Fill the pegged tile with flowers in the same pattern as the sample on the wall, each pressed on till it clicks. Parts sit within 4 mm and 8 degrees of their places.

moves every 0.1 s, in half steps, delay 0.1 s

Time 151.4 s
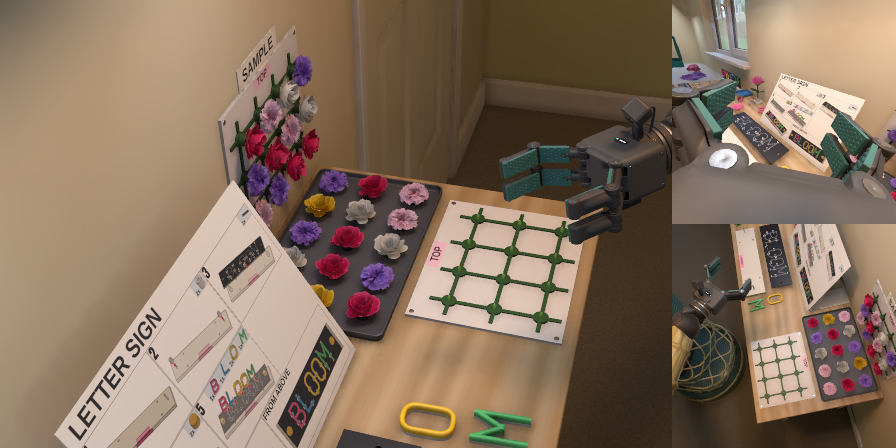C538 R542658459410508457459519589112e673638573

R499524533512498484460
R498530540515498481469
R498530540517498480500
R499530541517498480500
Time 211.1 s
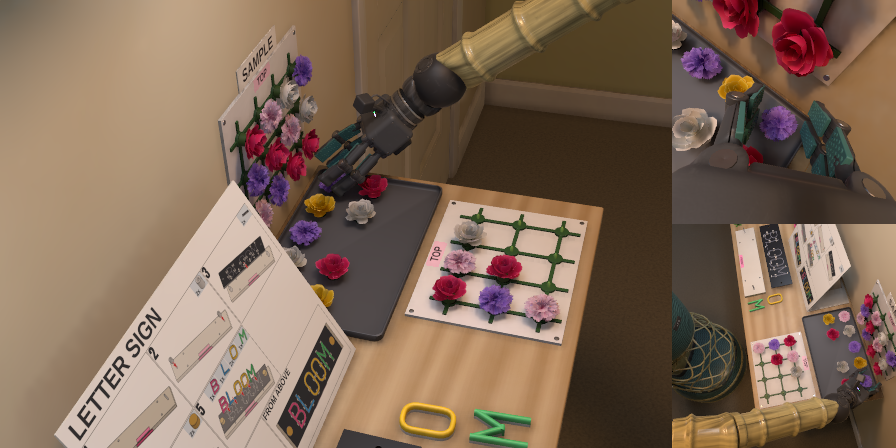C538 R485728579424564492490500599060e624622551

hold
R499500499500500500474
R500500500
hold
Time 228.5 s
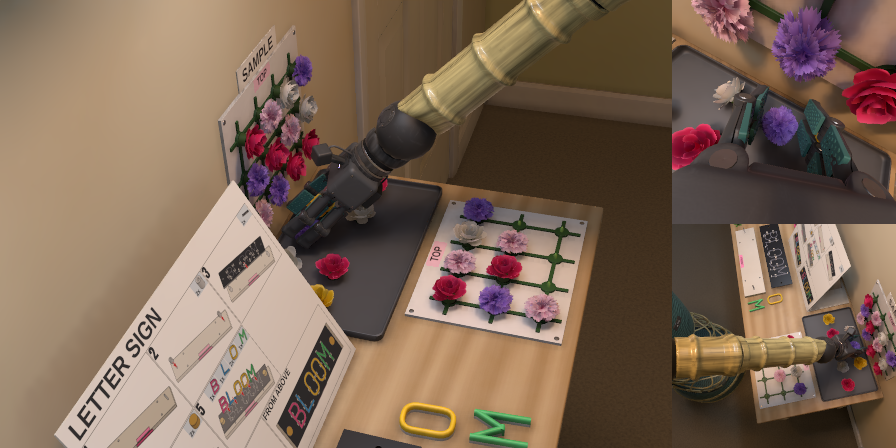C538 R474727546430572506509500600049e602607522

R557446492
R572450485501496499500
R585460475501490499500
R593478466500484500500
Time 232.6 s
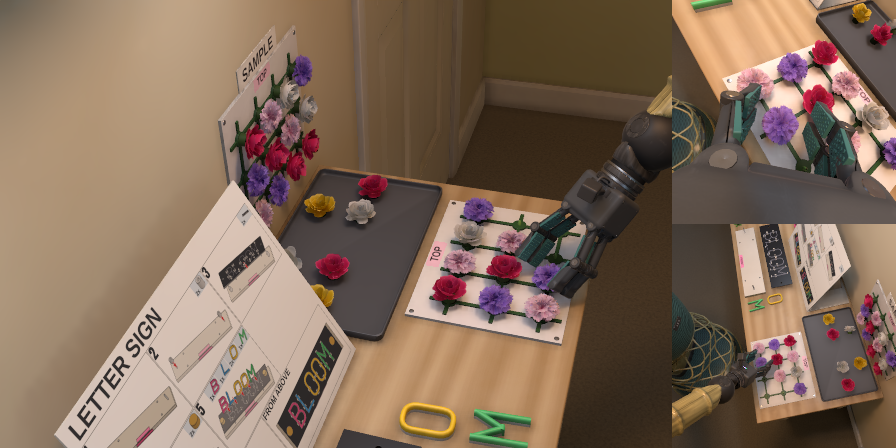C538 R561728511437572470456500590066e681602551

R497460503
R485446510
R469444525
R448462546
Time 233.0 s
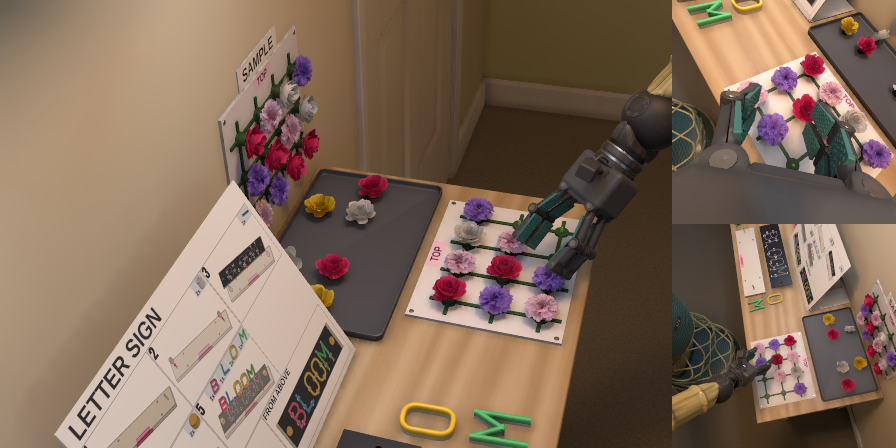C538 R559718513437572470456500590066e682595544

R430484562
R423500570
R422502572
R422500569e439524519
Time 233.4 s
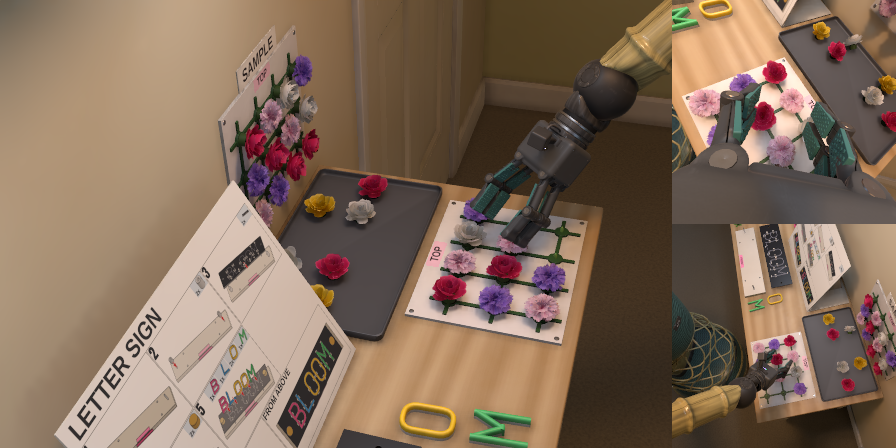C538 R544715526438572469456500590066e671591540

R422502569e441528518
R422502572e438528515
R422502572e436528512
R423502570e434528510
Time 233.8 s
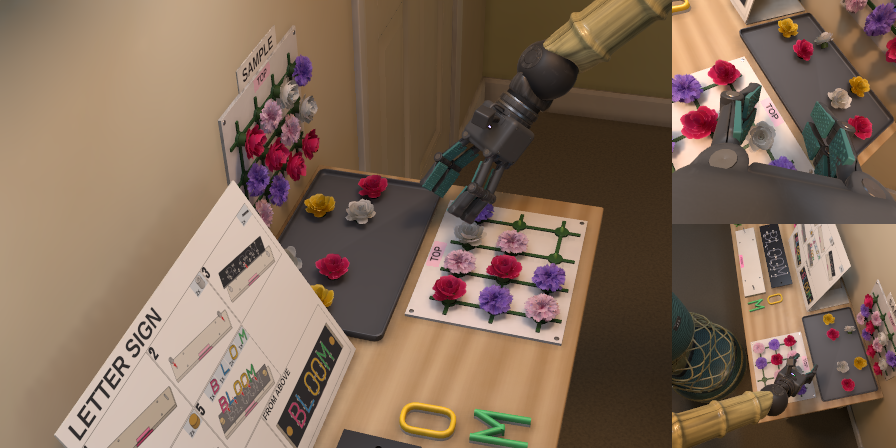C538 R527715542438572469456500590066e657596543

R425502569500502503500e436532509
R432502562e444532509
R442502552e451528508
R455500540
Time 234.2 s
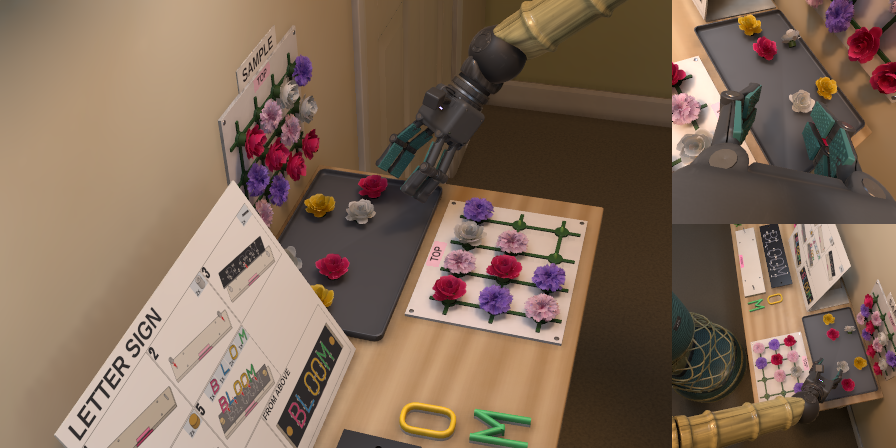C538 R512716556437571469456501590066e642602544

R469500528
R482502513
R491502502
hold
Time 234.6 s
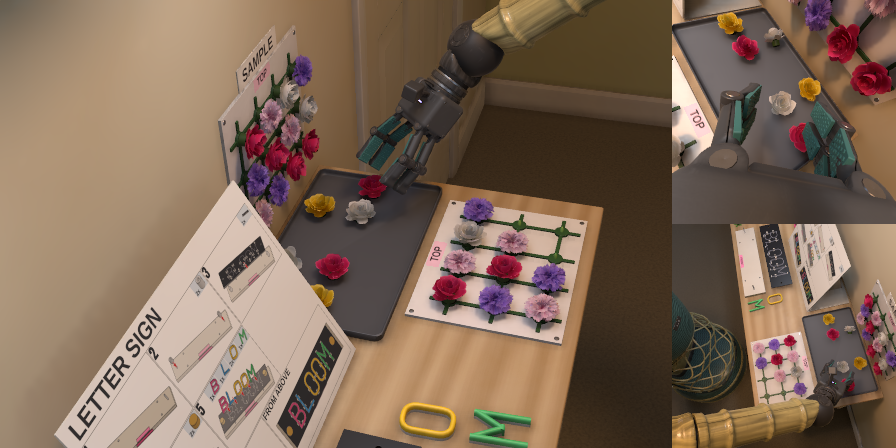C538 R505716561437571469456500590066e636606545

hold
hold
R490510495
R478522490
R467536484
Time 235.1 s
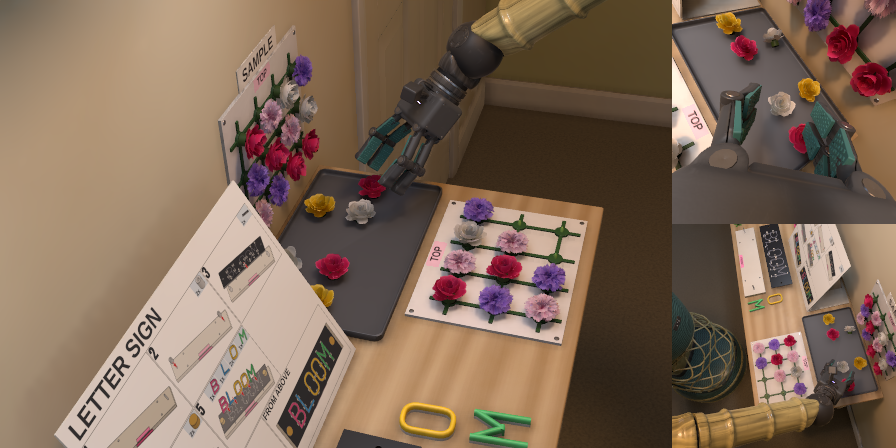C538 R505717561437571470457500590066e635607545

R463542482
R466540482
R471532485
R482522489
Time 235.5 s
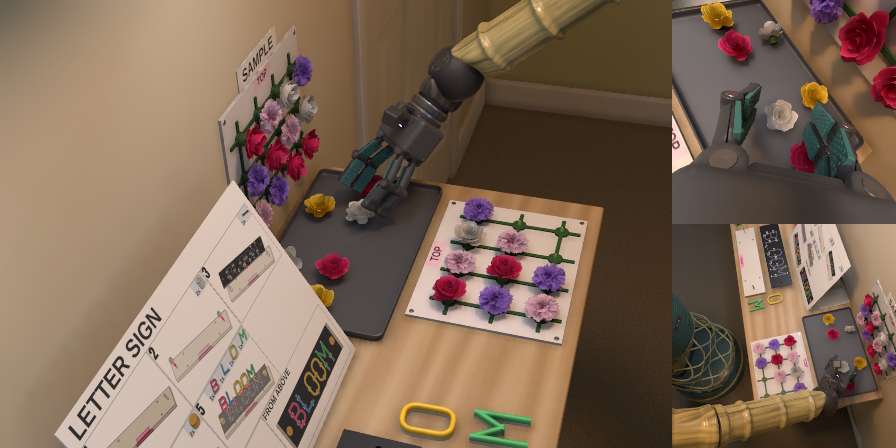C538 R497726557437571469456500590066e627613546

R489512494
R495504497
hold
R499500499500500500468
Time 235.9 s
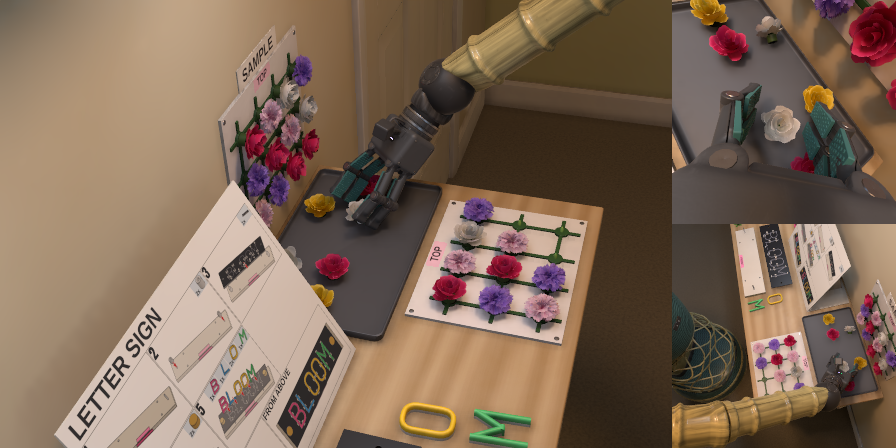C538 R494729556437571470457500590066e624615547

hold
hold
R500498500
R503496500
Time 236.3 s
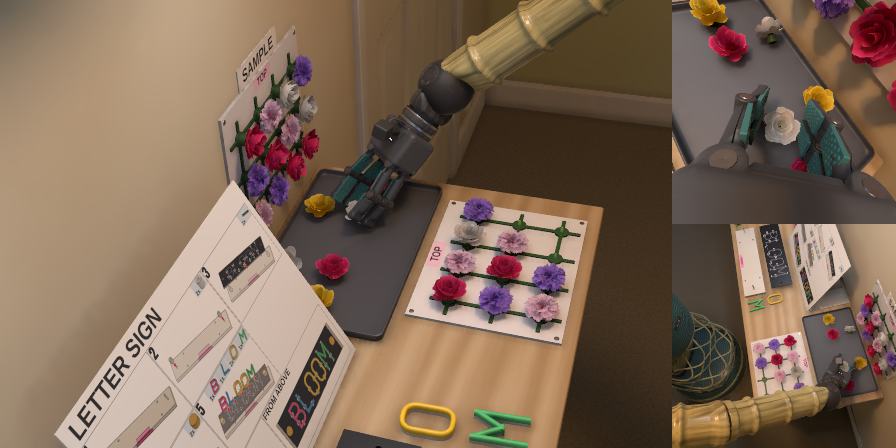C538 R494729556437571469457500590048e624615547

R508480503
R515460505
R529440506
R548436506
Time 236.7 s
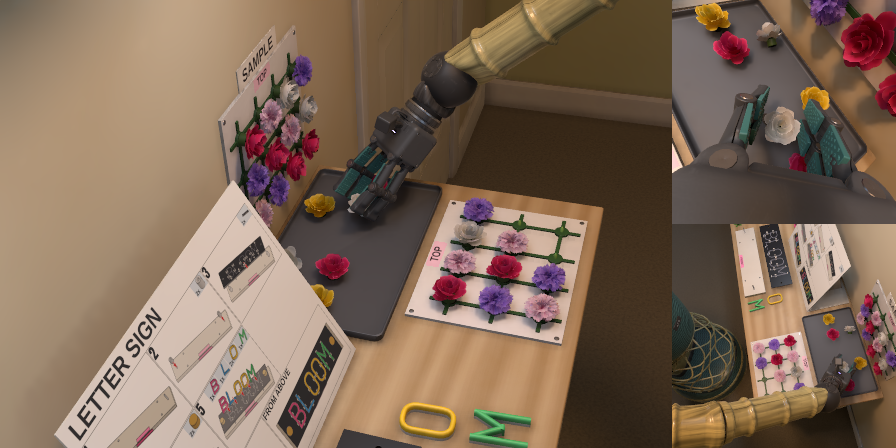C538 R496725557437571470457500590048e626612546

R574452496
R597476486
R609492481
R609498478
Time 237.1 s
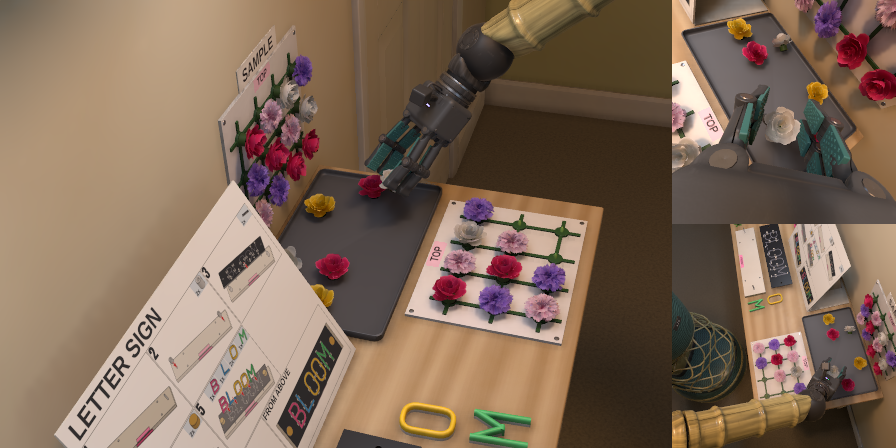C538 R511715556436571470457500590048e641602544

R609502478e597480507
R611502477e597482505
R611502477e598482499
R606502478
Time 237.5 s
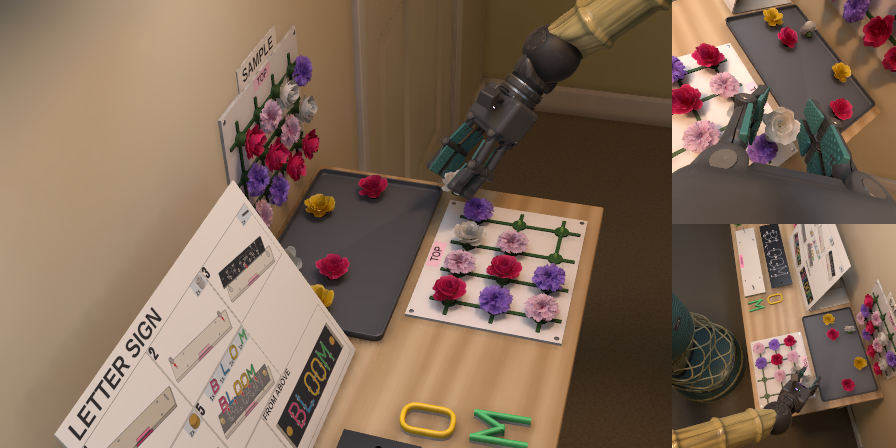C538 R535714551436571470457500590048e663598546

R588512481
R567524486
R537532494
R513530497
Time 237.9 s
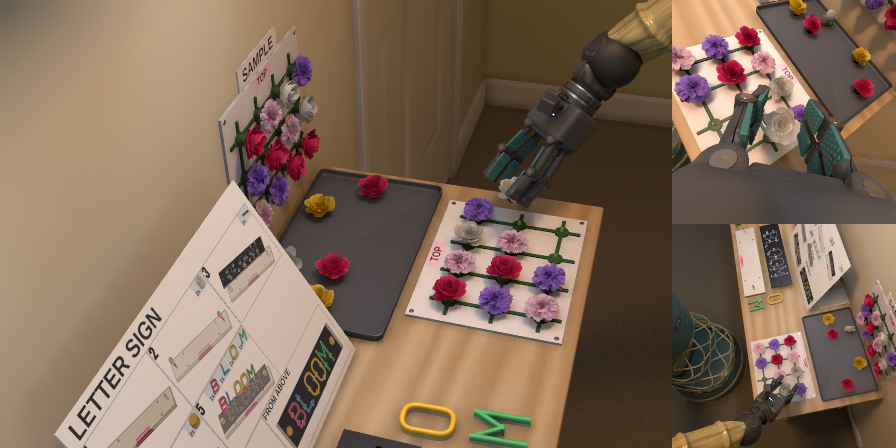C538 R555717548436571470457500590048e680596546

R501522499
R499512499
R500504500
hold
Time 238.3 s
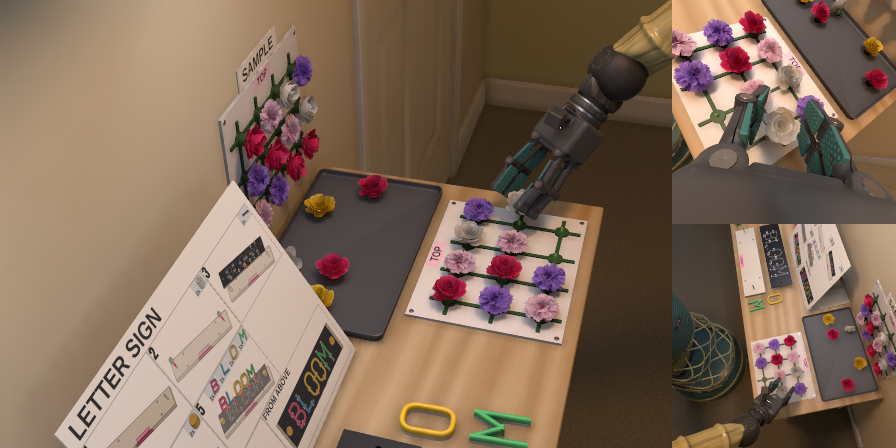C538 R556722547437571469457500590048e681599549

hold
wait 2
R499510499
R499522499499500499500
R499526499
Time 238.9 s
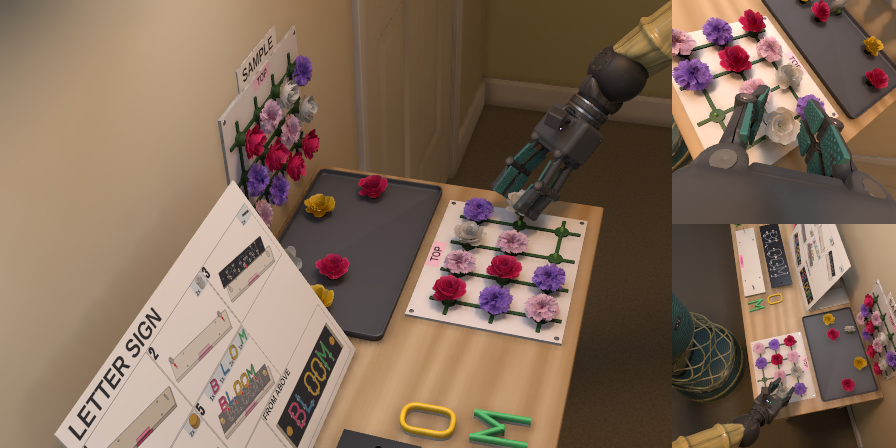C538 R556723547437571470457500590048e680600549

R499522499
R500518497
R501516499
R500514500
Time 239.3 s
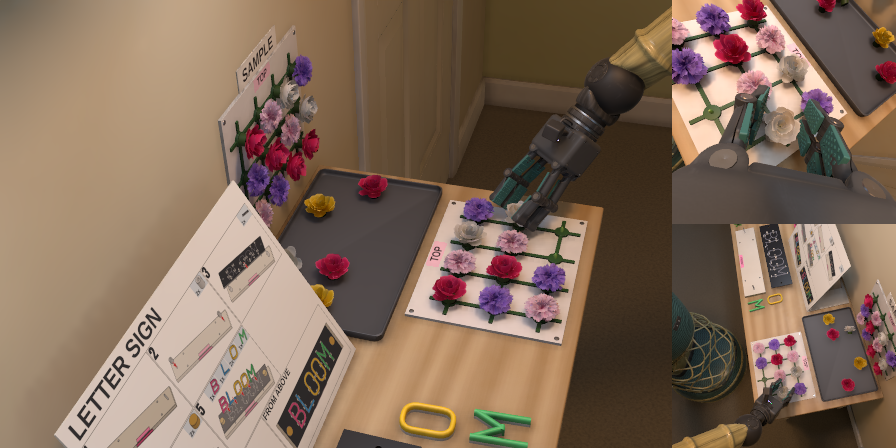C538 R556727547437571469457501590048e679603552

R500518500
hold
hold
R500508500
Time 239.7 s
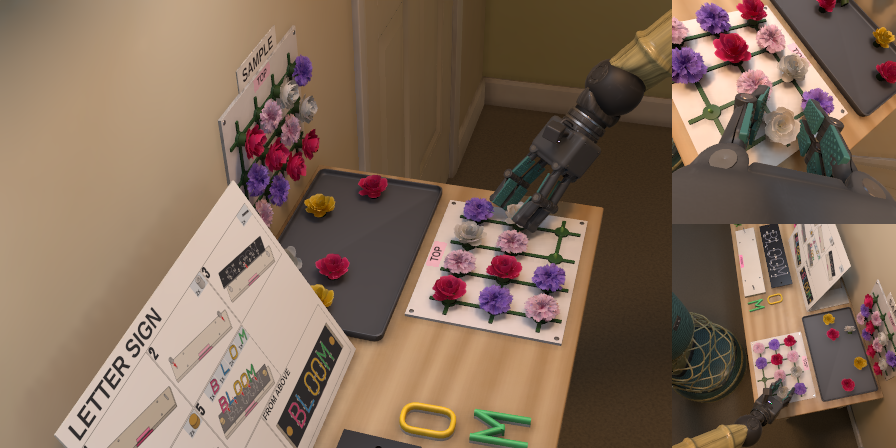C538 R556728547437571469457501590048e679604553

R500500500501500499518
hold
hold
hold
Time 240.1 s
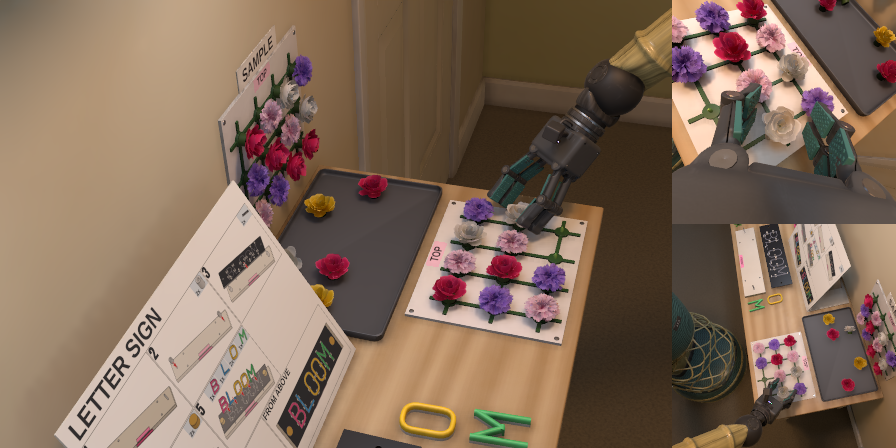C538 R556728547437571469456501590066e679603552

R500494500
R500478500
R497458500
R483442507
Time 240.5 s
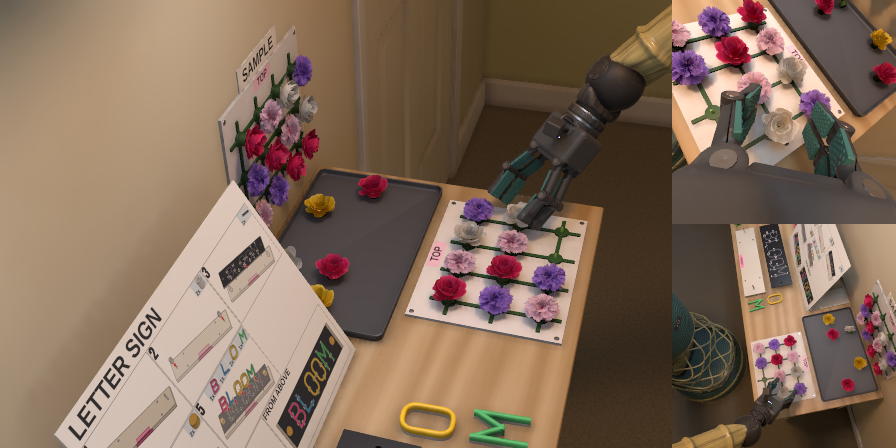C538 R556725547437571469456501590066e679602551

R463440522
R438462542
R419488556e429512507
R408502562e418526516
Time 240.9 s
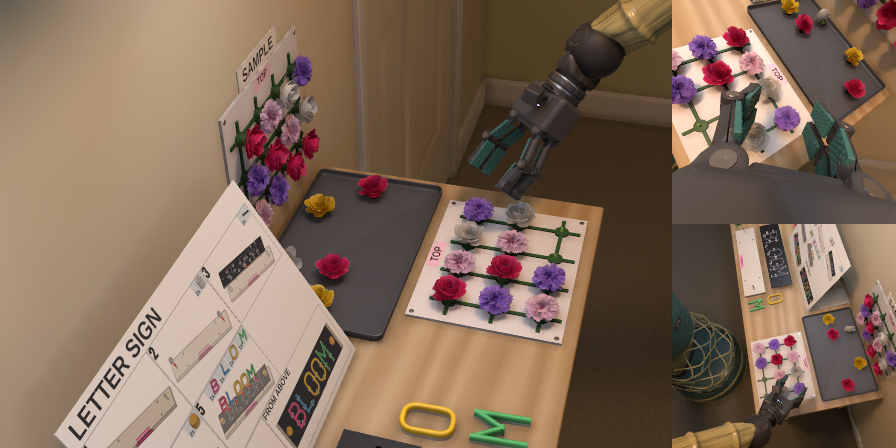C538 R546714554438572469456501590066e673595545

R408504562501500499500e417530515
R408502560503500500500e418532513
R411502560
R419502556
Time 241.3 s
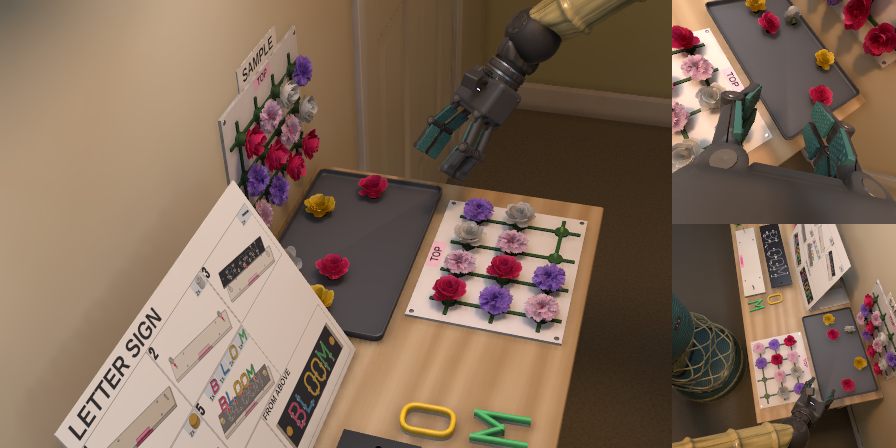C538 R526715567438572469456501590066e655601548

R430502548
R448502535
R463502525
R479502513
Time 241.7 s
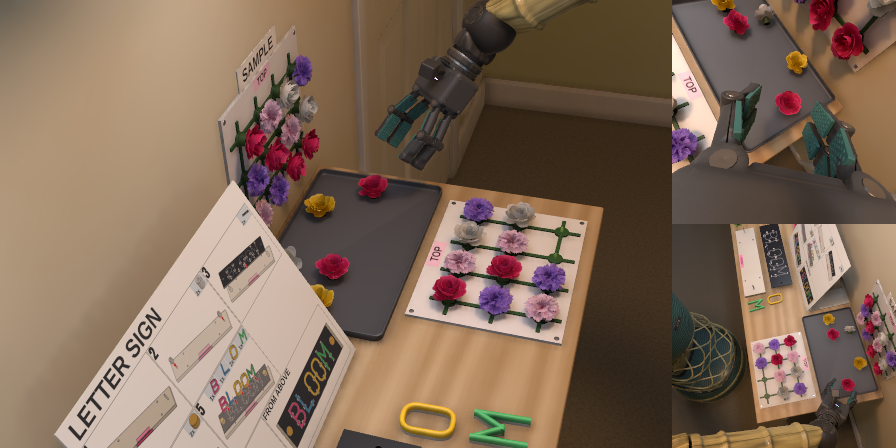C538 R513716577438572469456501590066e640608549

R491504502
hold
hold
hold
R492510494
